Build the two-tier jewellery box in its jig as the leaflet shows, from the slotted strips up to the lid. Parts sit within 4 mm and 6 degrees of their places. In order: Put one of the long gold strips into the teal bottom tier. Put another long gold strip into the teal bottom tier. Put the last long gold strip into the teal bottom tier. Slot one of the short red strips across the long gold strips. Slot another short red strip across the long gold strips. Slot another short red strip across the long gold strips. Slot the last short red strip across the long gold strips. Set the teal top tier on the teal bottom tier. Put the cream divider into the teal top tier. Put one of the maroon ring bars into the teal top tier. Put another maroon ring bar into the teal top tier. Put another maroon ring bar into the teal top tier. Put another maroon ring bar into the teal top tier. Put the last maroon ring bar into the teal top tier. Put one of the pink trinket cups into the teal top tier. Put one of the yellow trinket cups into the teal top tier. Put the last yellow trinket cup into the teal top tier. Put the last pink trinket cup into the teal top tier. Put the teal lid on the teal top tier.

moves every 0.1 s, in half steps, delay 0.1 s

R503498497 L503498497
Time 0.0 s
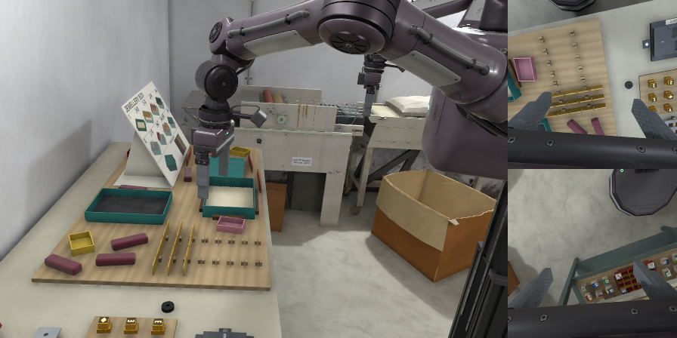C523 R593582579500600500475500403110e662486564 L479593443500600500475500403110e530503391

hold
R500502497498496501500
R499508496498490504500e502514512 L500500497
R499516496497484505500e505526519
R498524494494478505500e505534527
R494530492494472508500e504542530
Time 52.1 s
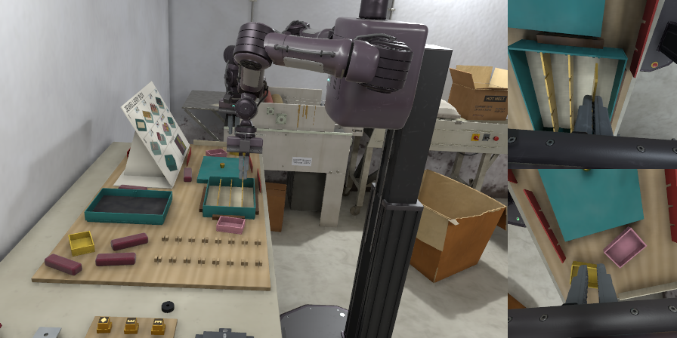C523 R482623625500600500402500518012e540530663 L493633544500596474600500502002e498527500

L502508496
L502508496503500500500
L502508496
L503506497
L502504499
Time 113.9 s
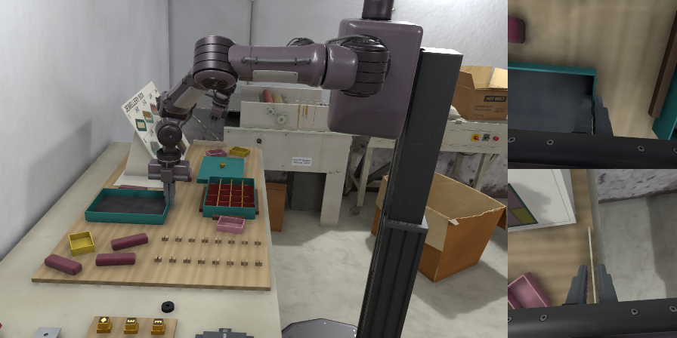C523 R455635659471596500502500600012e544544638 L441645517500600500600500502002e478533466

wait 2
L502478499500498500500
L506456501500492500500
L518446516500474500500
L537448532498456501500
L547456544498444501500
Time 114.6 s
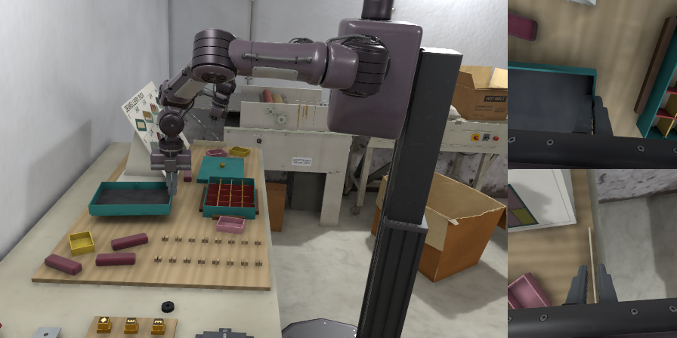C523 R455635659471596500502500600012e543544638 L443636520500600500599500517002e478530464

L554468549498436501500
L554480549497432500500
L552486548497432500500
L551488546497432500500e502500543
L552490548497430500500e504486549
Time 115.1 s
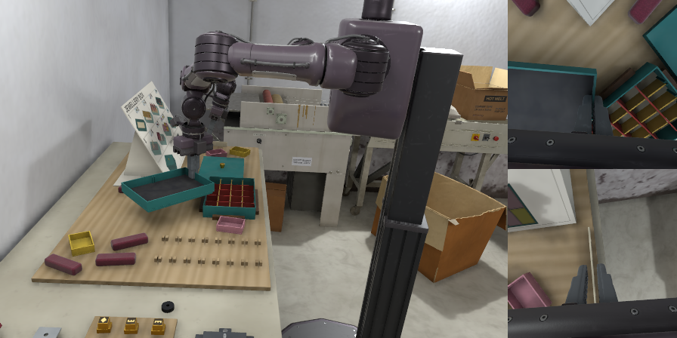C523 R455635659471596500502500600012e543544638 L456629532501600498575501567002e478531469

L554492549498430501500e507490549
L558496551497432500500e508494553
L557500554499436498500e512506555
L557506554499444498500e511514554
L549514543499462498500e514508551
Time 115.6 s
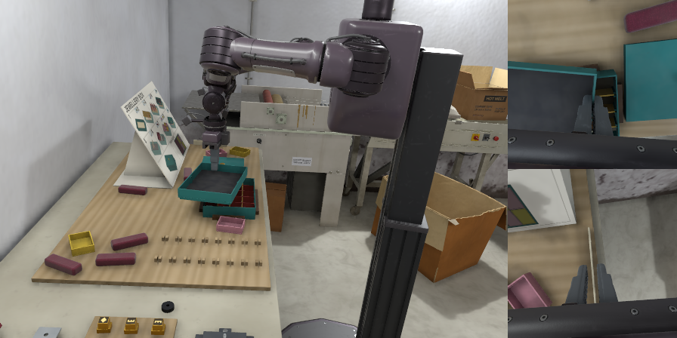C523 R455635659471596500502500600012e543544638 L473628549504600497513502599002e480529482

L533518530500478500500
L517516514
L508510501
L502504496
hold
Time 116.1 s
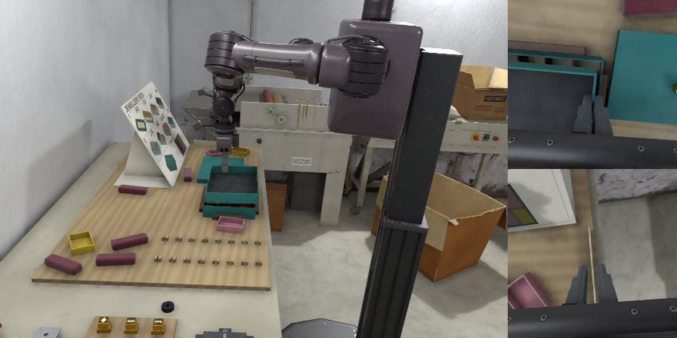C523 R455635659471596500502500600012e544544638 L479633555504600498498502600002e482532489

hold
hold
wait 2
L500500500497498500500
L497502503
L497502505
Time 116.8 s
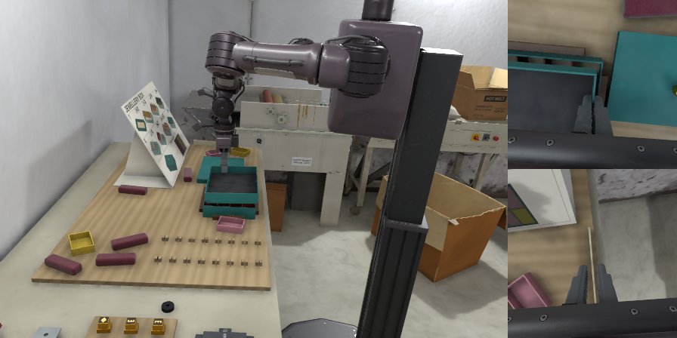C523 R455635659471596500502500600012e544544638 L478633556504600497498503600002e482532490

L498502504499498498500
L498506501
L502508499
L502508496
L499504498
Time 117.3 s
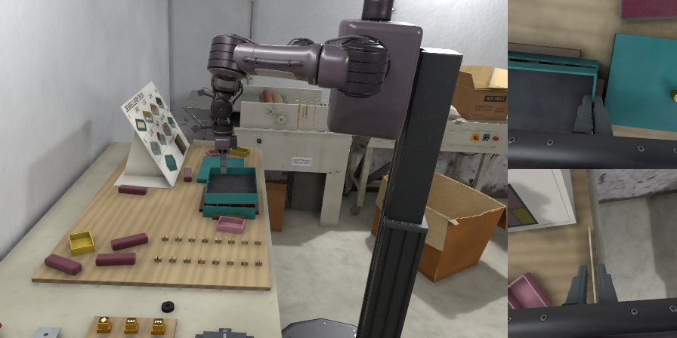C523 R455635659471596500502500600012e544544638 L477635557505600497497503600002e483534492

L495500504
L497498503501500502500
L502500499501500504500
L502500496502500506500
L502500496504500505500
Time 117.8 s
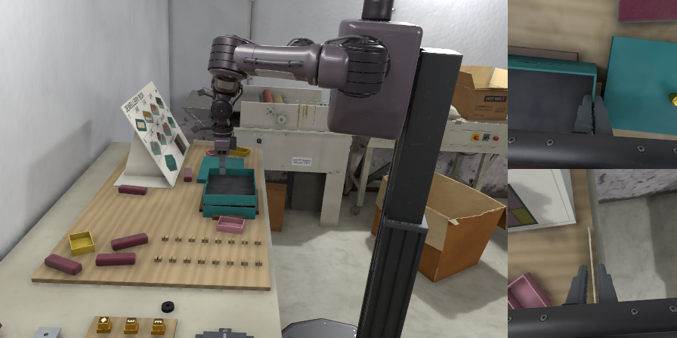C523 R455635659471596500502500600012e544544638 L476636558503600497497503600002e484534493

L502500496503500503500
hold
L503502497
L503502497
hold
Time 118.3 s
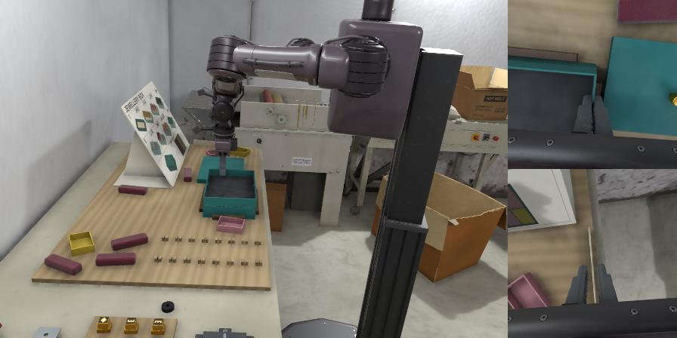C523 R455635659471596500502500600012e544544638 L476637558501600499497501600002e483535492

hold
L503500495500500500510
L503500495500500500509
hold
hold
hold
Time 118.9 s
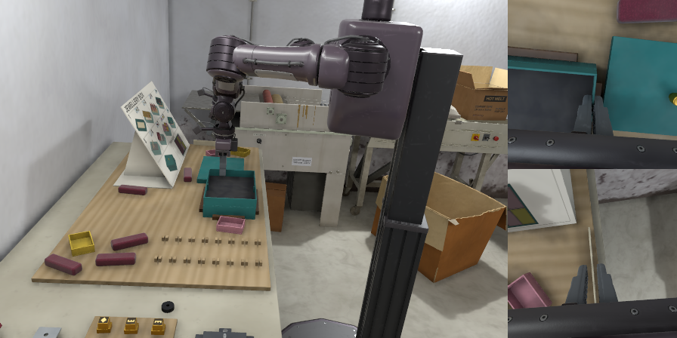C523 R455635659471596500502500600012e543544638 L477637558500600499497501600008e483535491

L502498499
L502486499
L502462499
L497434490
L488412473501504502500e494438474
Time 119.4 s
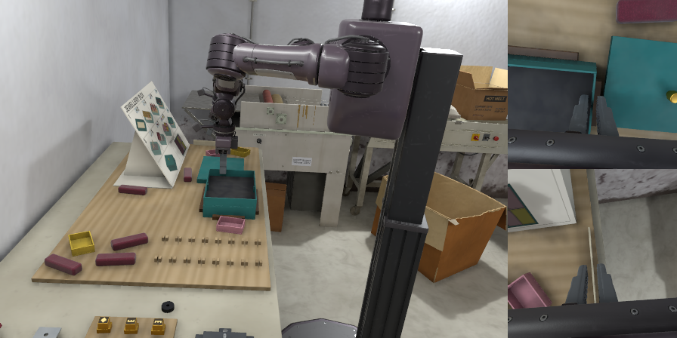C523 R455635659471596500502500600012e543544638 L476633558500600499497501600011e483533491

L472408450501506504527e495418460
L454424426499508506500e494432440
L443444407499508506500e493454420
L437464399499508506500
L435478396501510507500
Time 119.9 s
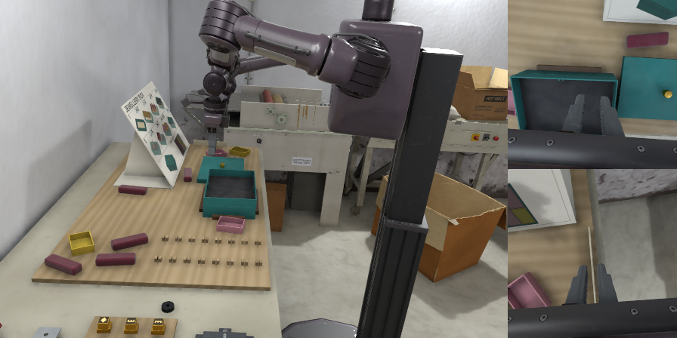C523 R455635659470596500502500600012e544544638 L468613545497600500502500600020e481515474

L433488394501510507500
L435496396501510507500
L435500396500512510500e513494427
L435506393500512510500e515498430
L433508394502512509500e516504438
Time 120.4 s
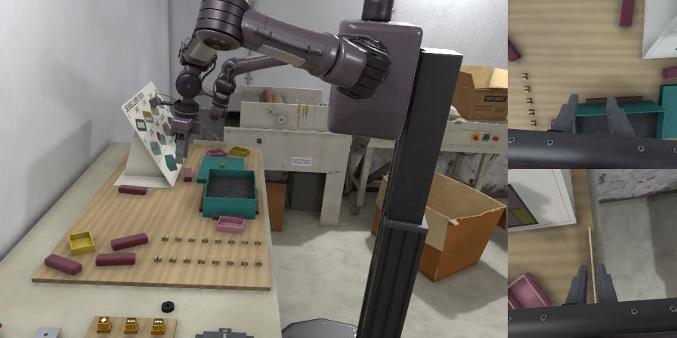C523 R455635659471596500502500600012e544544638 L450609517490599501511500599038e483511449

L432512396502510509500
L433516397502510509500e515526443
L435520396502512509500e515534446
L435522396502512509500e515540452
L436524397502510509500e512536464
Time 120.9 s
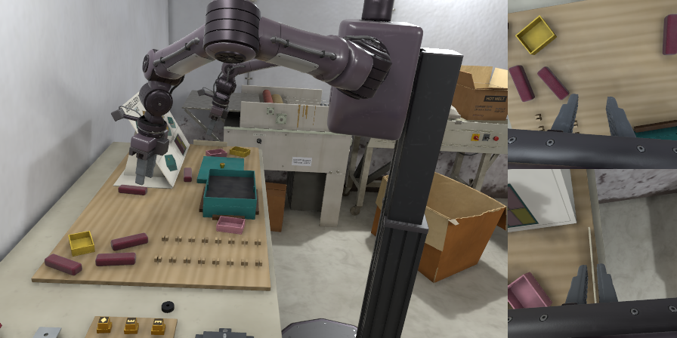C523 R455635659471596500502500600012e544544638 L429614485481598505524500597038e488516431

L437528399502510509500e508528478
R500510497 L437530402502510509500e504538483
R495534497 L437532402502508509500e498544494
R492544496 L439538405502508506500e489536512
R493534498 L440542409502508506500e482542522
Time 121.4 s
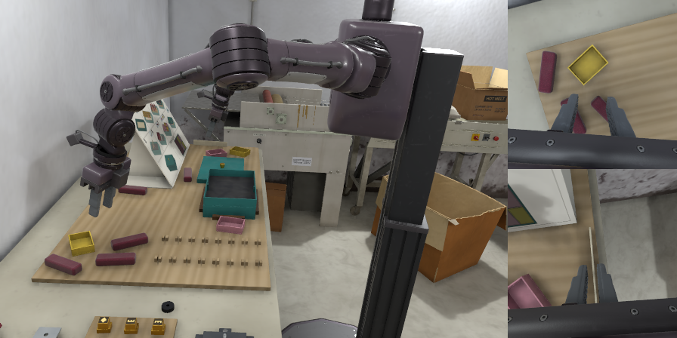C523 R454639658471596500502500600012e541546636 L410622457475596509532500595038e491526423

R497518500501500502488 L452544423e479552531
R502506499 L471544446500502503500e478544536
R504500499 L486534470e481534534
L497518490
L501508502
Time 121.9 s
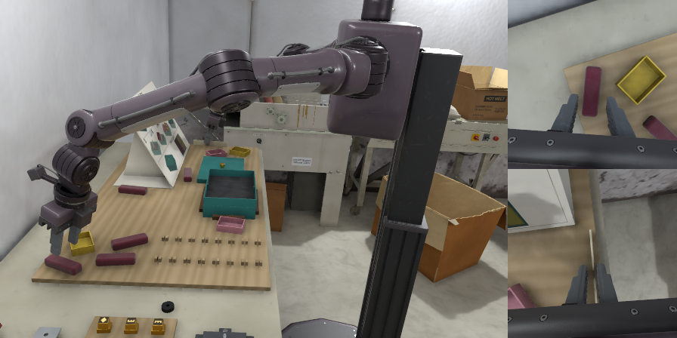C523 R452644658470595501502500600012e539549634 L398634438473596511536500593038e488536428

hold
L503500500
hold
hold
hold
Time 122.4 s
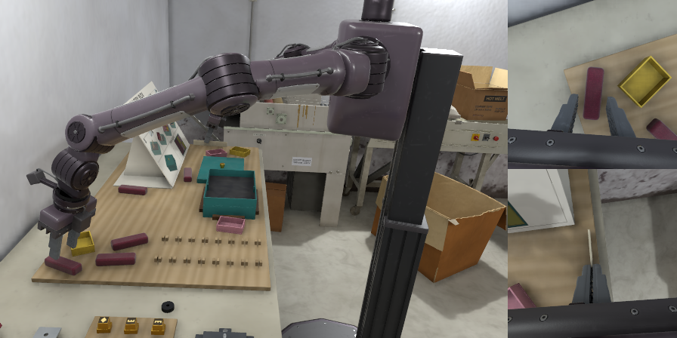C523 R452644658470595501502500600001e539549634 L398636438473596511536500593038e487537429

hold
hold
L506498501
R504500502 L507498502
L505496503
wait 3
R505476496
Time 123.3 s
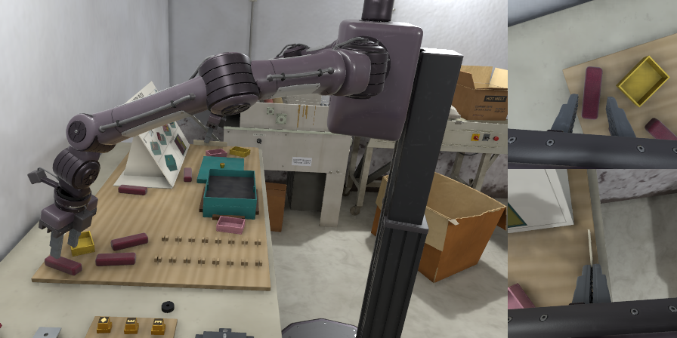C523 R452644659470595501502500600001e539549633 L398635439473596511536500593038e487537429

R505450491
R511434463
R519432432
R524442407
R526458393499498498500
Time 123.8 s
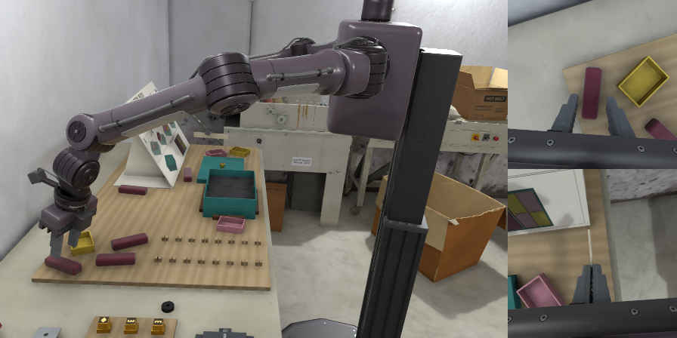C523 R453634653470595501502500600001e546543639 L398636439473596511536500593038e487537429

R525468389
R525476386
R527482385
R528486386500498500500
R527486385
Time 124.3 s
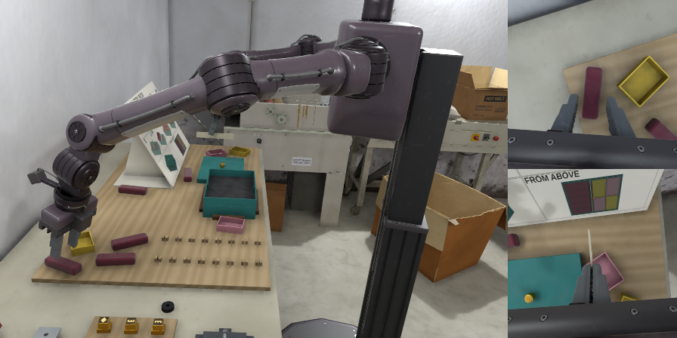C523 R460624623470596501501500600001e551542642 L398636439473596511536500593038e487537429

R527490385e465502482
R528494383499498498500e458504478
R528494386e450504471
R528496386500498500500e445508465
R527496385500498500500e436502454
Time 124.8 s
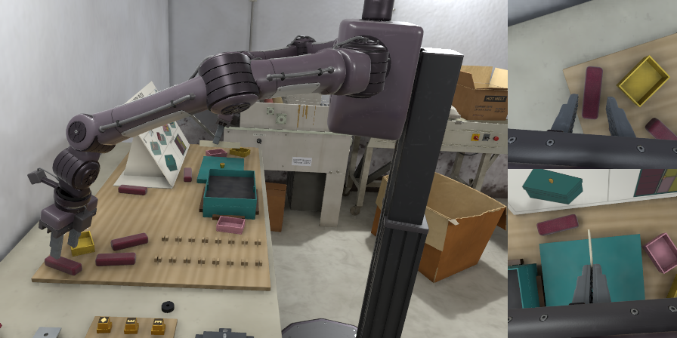C523 R468621588470596500500500600001e542543637 L398636439473596511536500593038e487537429

R528498383e427476446
R528500386e424462436
R528504386500498500500e424462428
R526506387e428470417
R527508392e436476407
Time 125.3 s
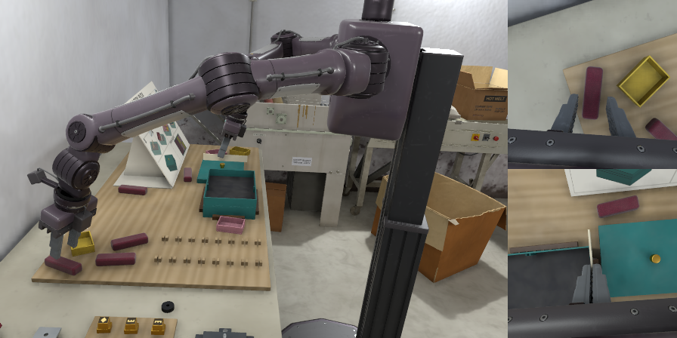C523 R474621558470595500499500600001e523537621 L398636439473596511536500593038e487537429

R525510399e445482408
R520512421e463500427
R518516446e478512451
R510514474
R503510495
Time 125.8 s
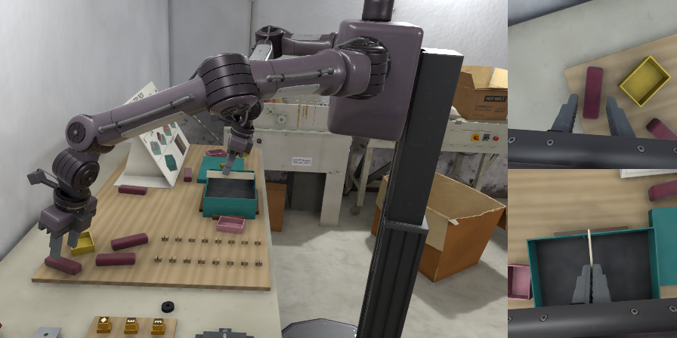C523 R480624532470595500498499600001e510534599 L398636438473596511536500593038e487536429

R503504503
hold
hold
R503500500
hold
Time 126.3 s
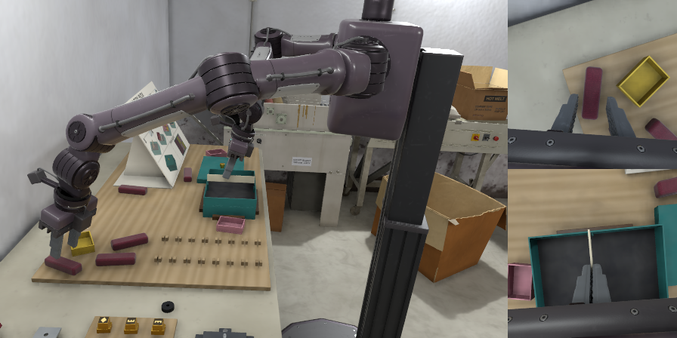C523 R481626530470596500498500600001e510535598 L398636439473596511536500593038e487536429

hold
R503498503
R501498504
hold
R503500503
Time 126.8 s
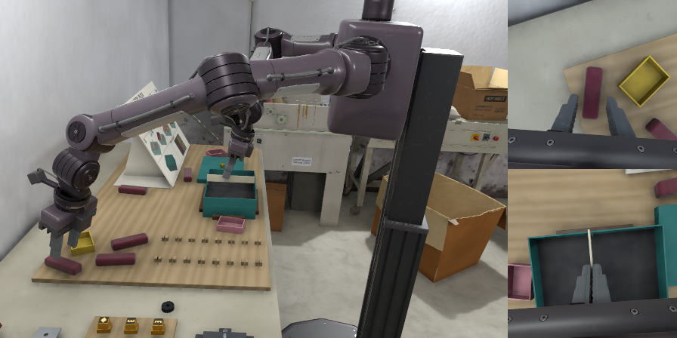C523 R480626530470596500498500600001e510535599 L398636439473596511536500593038e487536429

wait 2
R504498502
R507498502499498498500
hold
R504500502
R504502502
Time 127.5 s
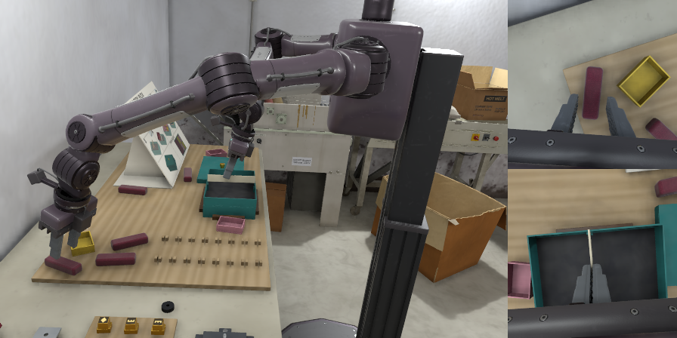C523 R481627530471596499497500600001e511535599 L398636439473596511536500593038e487536429

R503504500
R501506502
R503508503
R504510502
R503510500
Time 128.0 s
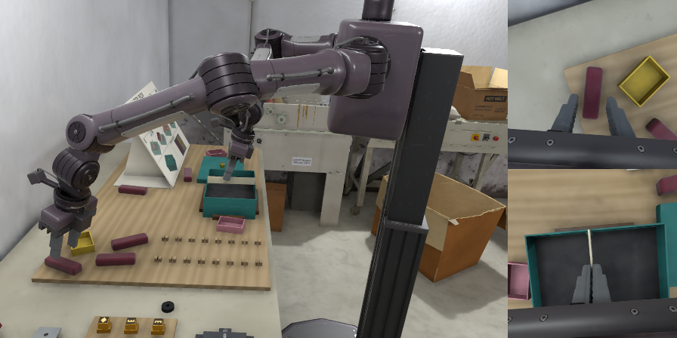C523 R481628530471596499497500600001e511536599 L398636438473596511536500593038e487536429

R503508500
R503508500
R501510502
R503510503
R504510502
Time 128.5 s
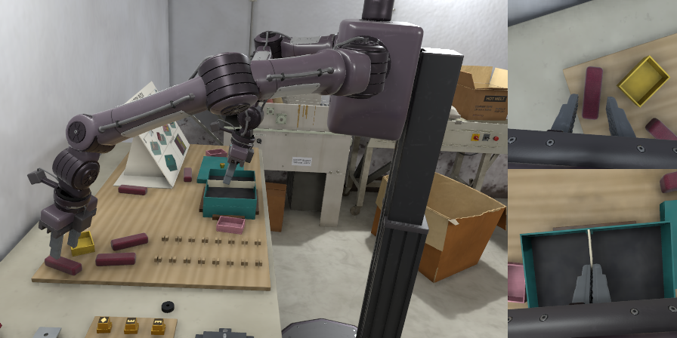C523 R481631530471596499497500600001e511538599 L398636439473596511536500593038e487536429

R504510502
R503508500
R503504500
R501502502
hold
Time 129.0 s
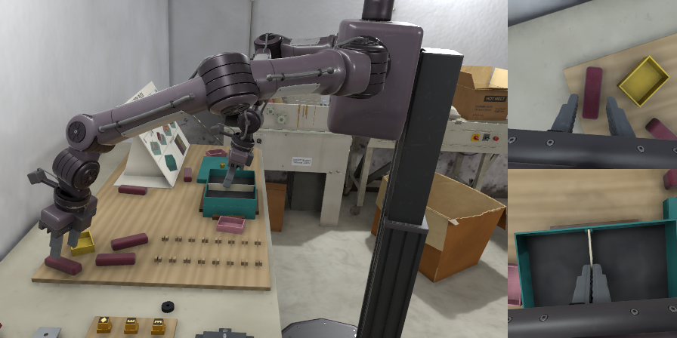C523 R481634530471596499497500600001e511539599 L398636439473596511536500593038e487536429

hold
R501500502500500500510
R501500502500500500509
hold
hold
R504498502
